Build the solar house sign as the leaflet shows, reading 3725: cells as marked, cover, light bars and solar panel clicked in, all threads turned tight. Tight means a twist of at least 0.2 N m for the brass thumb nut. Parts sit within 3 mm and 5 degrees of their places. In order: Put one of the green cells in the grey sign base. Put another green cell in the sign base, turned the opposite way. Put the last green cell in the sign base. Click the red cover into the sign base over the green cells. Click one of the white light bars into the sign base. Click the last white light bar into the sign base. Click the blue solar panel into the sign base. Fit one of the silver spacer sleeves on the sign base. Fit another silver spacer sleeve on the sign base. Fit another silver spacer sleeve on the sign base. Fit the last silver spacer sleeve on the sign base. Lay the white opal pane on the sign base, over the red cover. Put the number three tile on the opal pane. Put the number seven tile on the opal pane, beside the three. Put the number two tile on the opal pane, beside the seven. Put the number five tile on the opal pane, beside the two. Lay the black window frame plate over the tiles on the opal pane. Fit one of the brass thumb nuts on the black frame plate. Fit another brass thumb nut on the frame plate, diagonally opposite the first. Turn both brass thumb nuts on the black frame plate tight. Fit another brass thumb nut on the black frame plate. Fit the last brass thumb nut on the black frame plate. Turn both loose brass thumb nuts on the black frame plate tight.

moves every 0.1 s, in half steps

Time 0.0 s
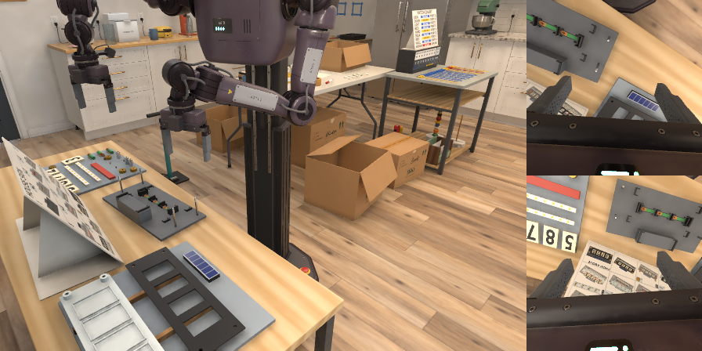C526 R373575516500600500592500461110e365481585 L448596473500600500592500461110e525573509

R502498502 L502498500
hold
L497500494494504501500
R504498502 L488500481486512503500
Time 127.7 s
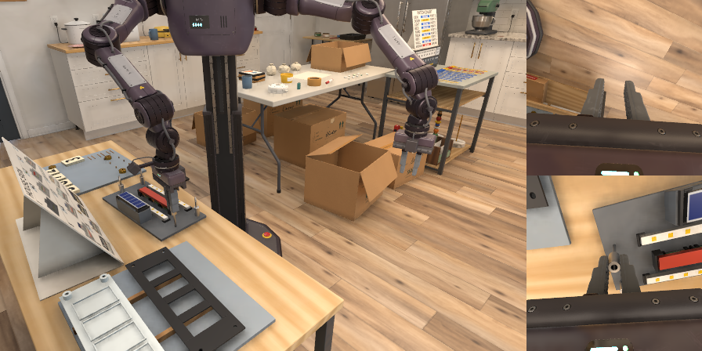C526 R434636468500600500436500577014e388529514 L613626504500600500585500447026e581513557

R498548502
R498540502
R498530504
R498514502
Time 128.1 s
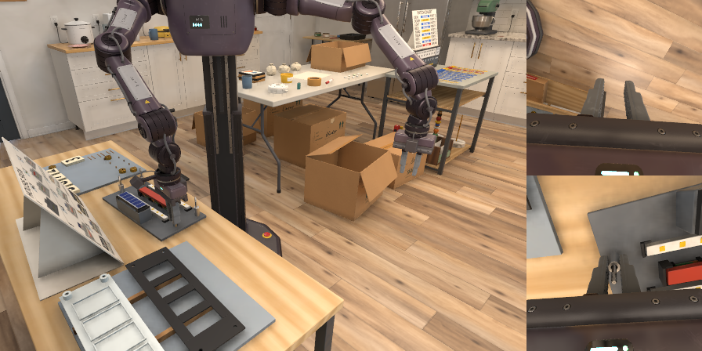C526 R434645468500600500436500577014e394534516 L613626504500600500585500447026e581513557

hold
R498500504
hold
R498500504500500500510
R498500504500500500509
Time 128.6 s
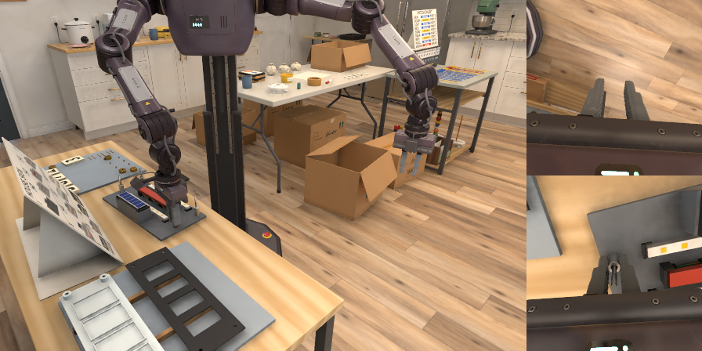C526 R434646468500600499436500577014e394534516 L613626504500600500585500447026e581513557

hold
hold
hold
hold
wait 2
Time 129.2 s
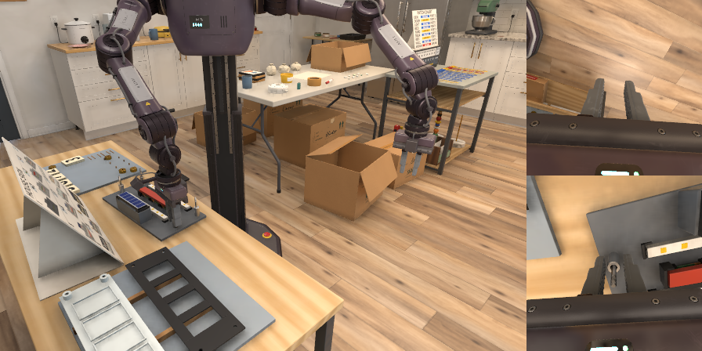C526 R434646468500600499436500577023e394535516 L613626504500600500585500447026e581513557

R498476502 L494498503500514500500
R496452504 L492498503500530500500
R487426507 L488496503500550500500
R473408514 L484494503500568500500
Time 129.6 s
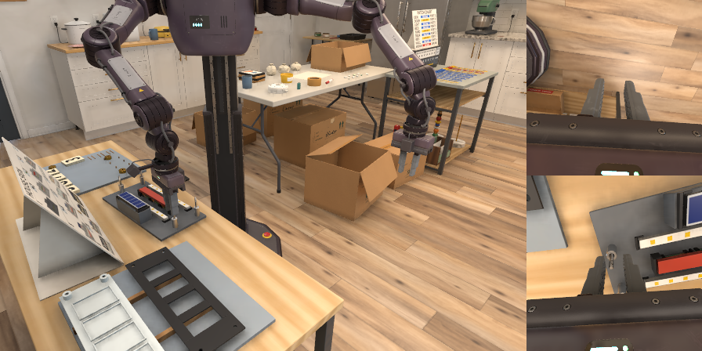C526 R432634468500600499436501577023e387530514 L612626504500600500566500425026e581512558

R444408525e416448501 L482496502498578500500
R414420539502500500507 L480498504498584500500
R397434549502508500500 L480496504500586500500
R389446553502516500520 L480496502500586500500
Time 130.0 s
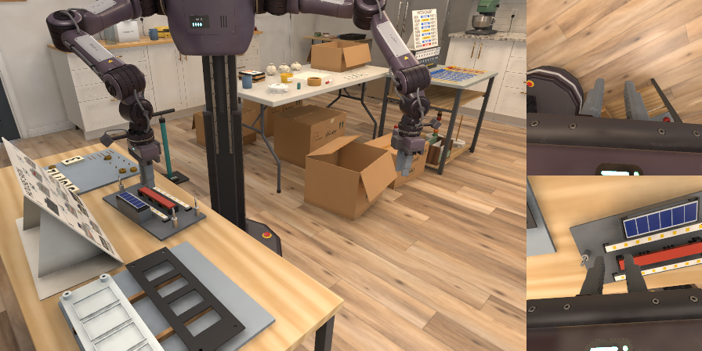C526 R414617477500600499440500580033e364520519 L608626504500600500508500400026e582510559

R385460554502526500500 L480498502500586500500
R385466554500532500516 L482498502500584500500e497490490
R385470556502534500500 L486498503498574500500e499488490
R385472556502536500513 L486498503498560500500e498492498
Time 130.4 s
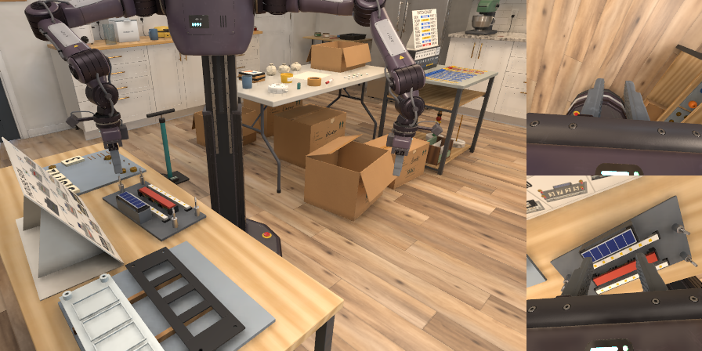C526 R389610488499600500460500592063e343514535 L605626504500600500451500413026e582507558

R385476556500536500500 L490498503500544500500e498502496
R383482556500536498513 L492496501500528500500
R383484556502536498500 L494496501500514500500
R383486554502536500500
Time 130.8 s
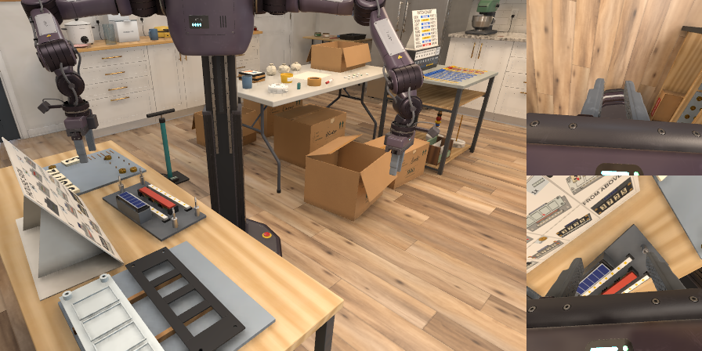C526 R363606501500600500487500599082e329508556 L603626505500600500436500424026e582507558

R383488554500534500500
R381490554500534500500 L500500502
R379494550500536500500
R380498546500536500503
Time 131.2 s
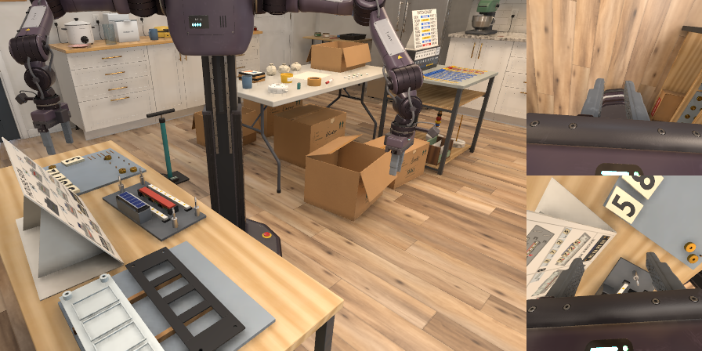C526 R337604512500600500515500599082e325502575 L603626505500600500436500423026e582507558

R378502540500534500500
R375506531500530500500
R374514513500518500500
R378526497
